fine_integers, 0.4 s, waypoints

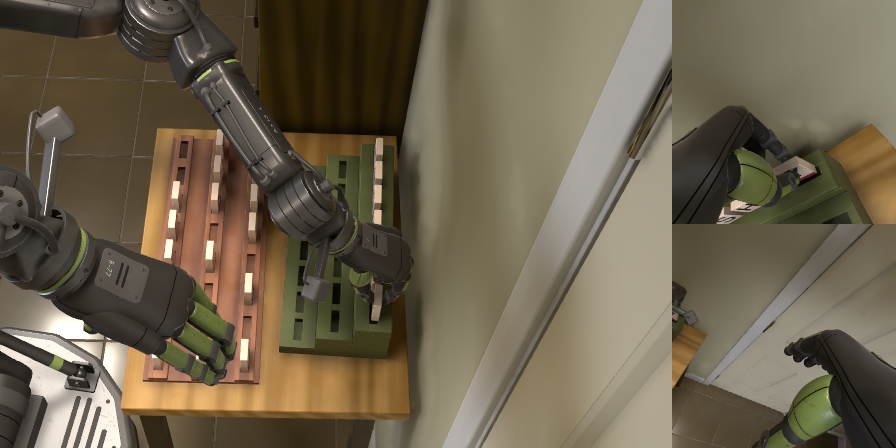R 454 -158 489, 0 0 -100, 100 0 0, 96, tips 15 -12 123, 21 106 124, 4 106 125, -13 107 122, -28 104 102. L 661 110 134, 4 1 -100, -99 -12 -4, 0, tips 15 -35 124, 17 -56 126, 6 -44 64, -10 -42 56, -22 -41 51. Base. Camera 614 -509 1235, -2 55 -83, 99 13 6
45367,-15822,48875,-22206,-22186,19,9600,1495,-1202,12307,2111,10564,12424,395,10632,12533,-1254,10667,12163,-2815,10435,10223,66055,10998,13450,-23225,20682,-327,0,1521,-3521,12425,1677,-5576,12591,608,-4436,6351,-1021,-4172,5612,-2157,-4118,5124,0,0,0

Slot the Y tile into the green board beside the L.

45374,-15854,48872,-22217,-22197,15,9600,1492,-1200,12307,2113,10562,12425,393,10631,12533,-1256,10666,12164,-2816,10434,10224,65865,10905,13069,-23530,20294,-159,0,1607,-4482,12089,1813,-4537,12236,602,-4432,6333,-995,-4159,5646,-2114,-4116,5124,-10,27,2
